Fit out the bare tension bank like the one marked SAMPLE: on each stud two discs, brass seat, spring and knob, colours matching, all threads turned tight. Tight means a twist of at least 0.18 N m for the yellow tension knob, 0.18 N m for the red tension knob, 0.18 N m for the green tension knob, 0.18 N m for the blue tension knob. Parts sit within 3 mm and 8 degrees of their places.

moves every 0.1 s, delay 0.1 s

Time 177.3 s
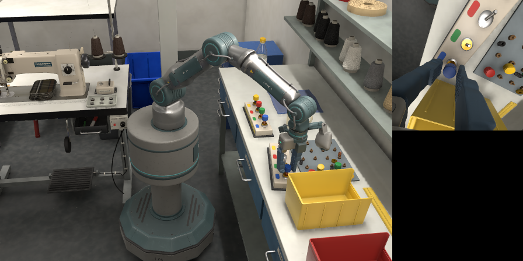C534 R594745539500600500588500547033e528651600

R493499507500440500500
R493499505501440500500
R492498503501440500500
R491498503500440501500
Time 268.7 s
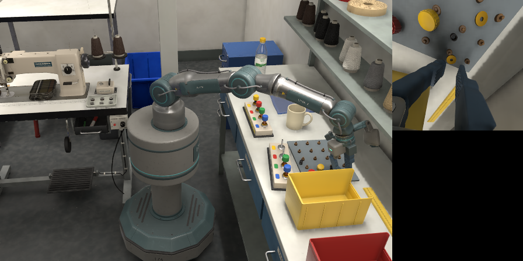C534 R650753543525597494592478533027e553684598

R498498502
hold
hold
hold
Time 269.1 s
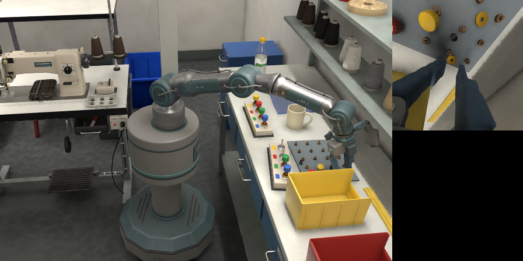C534 R650753543526596494592478533027e553684599

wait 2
R498501502
R498503502
R499505502
R499506502
R499508502
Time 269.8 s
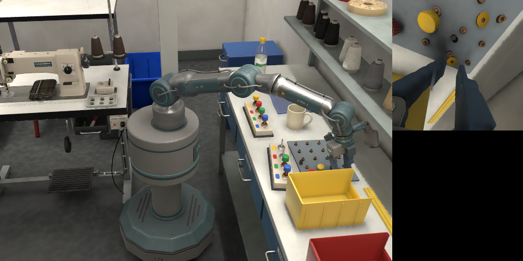C534 R649755543525597494592478532027e553684599

R499507501
R498506501
R498504501
R498503501
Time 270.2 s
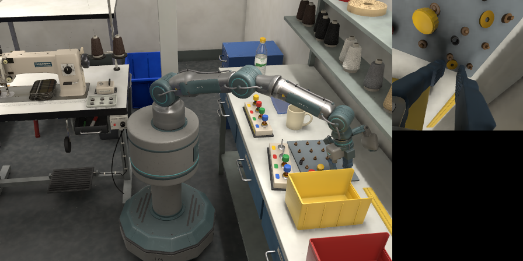C534 R649758543525597494592478532027e553684599

R498503501499500499497
R498505501
R497506501
R499506501501500500496
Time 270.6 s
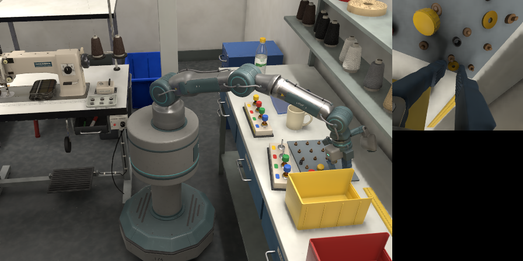C534 R649759543526596493592477533023e553683599

hold
R500505501500500500492
hold
hold
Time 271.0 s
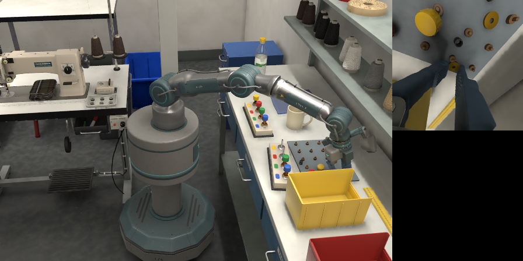C534 R648759543526596493592478533020e553684598

R500505502500500500510
hold
R500505501500505500500
R498506500500509500500
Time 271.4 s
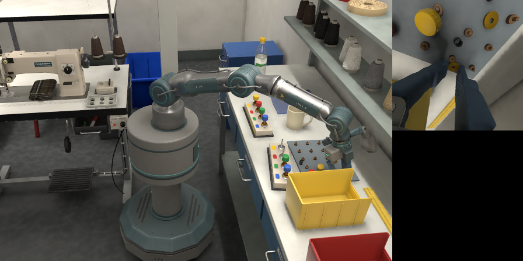C534 R649759544526596493592477532026e553684599

R495507499500512500495
R495507500500511500492
R495507501500508500500
hold
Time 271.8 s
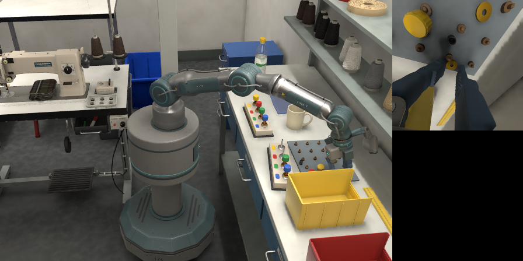C534 R649759542525596489596477518027e553682600

R496507503
R497507503501500501500
R497507503
R500506503501500500494
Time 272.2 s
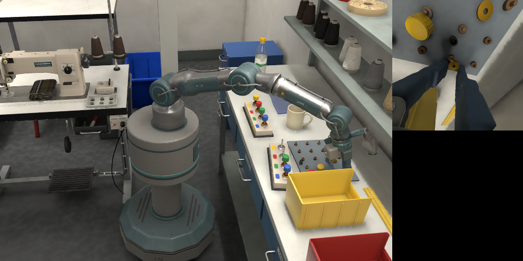C534 R648759542524596489596478517019e553683600

R500505503
hold
hold
R500503502
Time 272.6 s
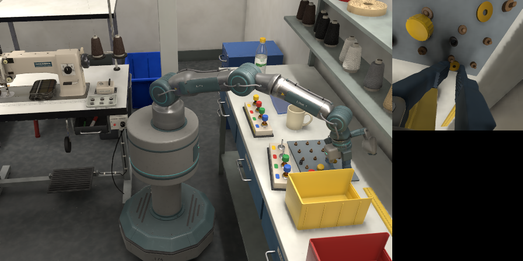C534 R648759542524596489596478516018e553683599

R500502502
R500499502
R500495502
R499489502
R497483502
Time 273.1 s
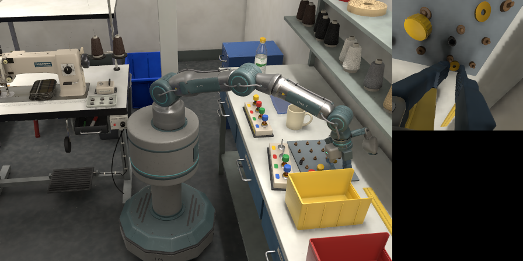C534 R649758543524596490596478516018e553682600

R491481502500502499500
R484483502500504498500
R473485504500507498500
R463486506501510498500
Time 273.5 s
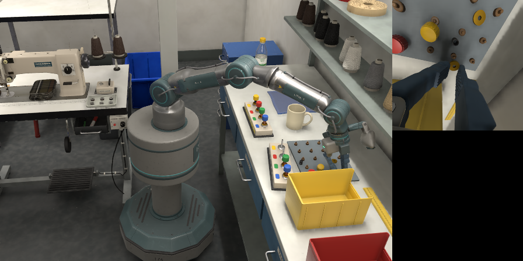C534 R642751543526596488596476511018e547670602

R453482512501514499500
R446479519500517500500
R444477526500519501500
R445478529500520502500
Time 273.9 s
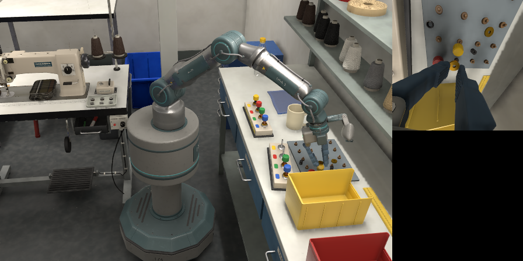C534 R621744550524595483596473488018e532648611

R447481530500519503500
R450485529500518504500
R457491524501515503500
R465496518501512502500
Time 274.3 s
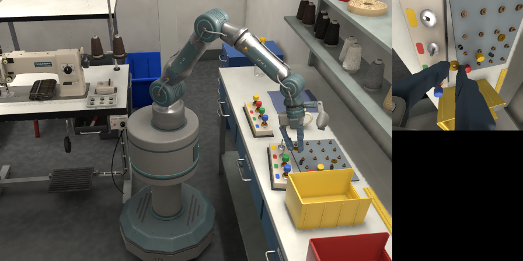C534 R601738561517596478590476464018e518634621

R475501512500508502500
R485503508500505501500
R492503504
R496502502
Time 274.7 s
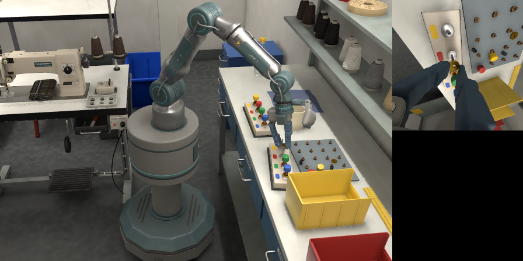C534 R593739564514596477587477457018e514632624

R498502502
hold
hold
hold
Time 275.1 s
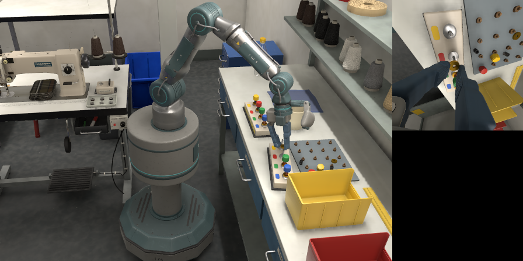C534 R593740564514596477587477457018e514632624

hold
hold
R500499500
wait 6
R501500500
R503502500
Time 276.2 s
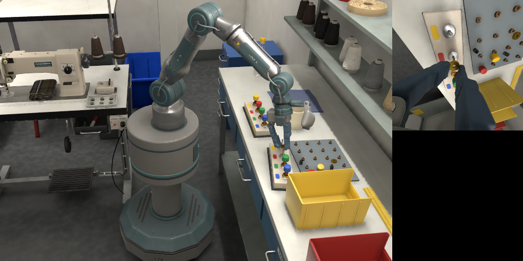C534 R593740564514596477587477457018e514632624

R502504500
R500503501
R499501501
hold
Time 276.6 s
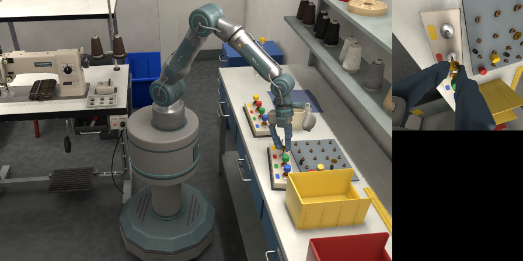C534 R594742564514596477587477457018e515633623

hold
hold
R499502501
R499506501
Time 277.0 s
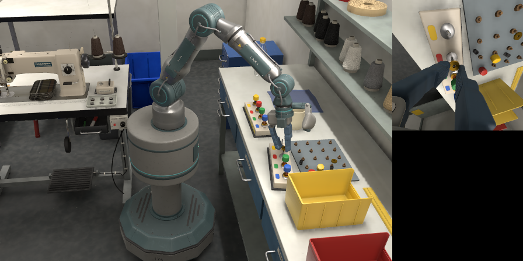C534 R594742564514596477587477457018e516633623

R499512501
R499515501
R499514501
R499509501500500500510
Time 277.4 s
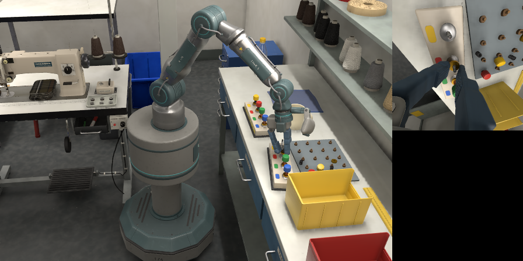C534 R594749564514596477587477457018e518634622

R499503501500500500509
R499500501
hold
hold
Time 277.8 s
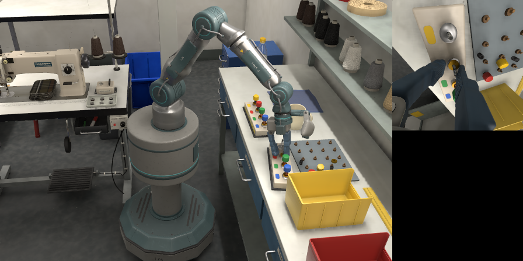C534 R594750564513596477587477457027e518635621

R501498501
R501498500
hold
hold
hold
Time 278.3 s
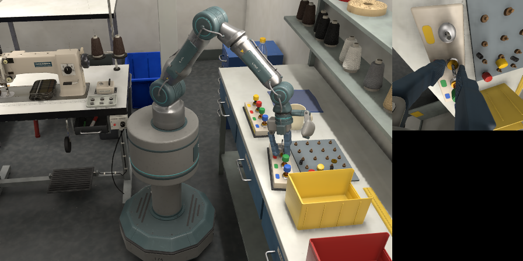C534 R594750564513596477587478457027e519635621

R500493501
R500487501
R500478501
R500474501501500500500
R504476502504499500500
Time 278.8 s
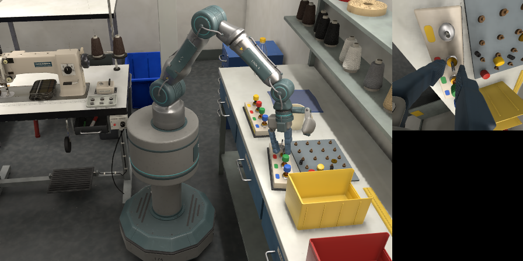C534 R595744564513596477587478457027e516633623

R510483502508497500496
R518492502513496500500
R525499503519494499492
R530509506524493497500
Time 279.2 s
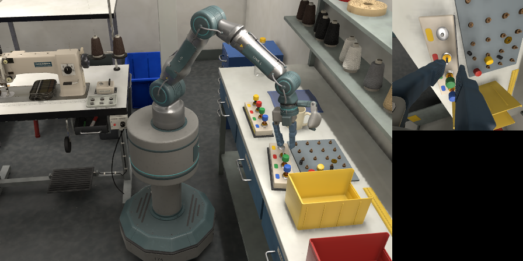C534 R600738564514599492589484458019e521638617

R531517507525494497500
R526522507522496497500
R520523507518497497500
R511518505512498498500
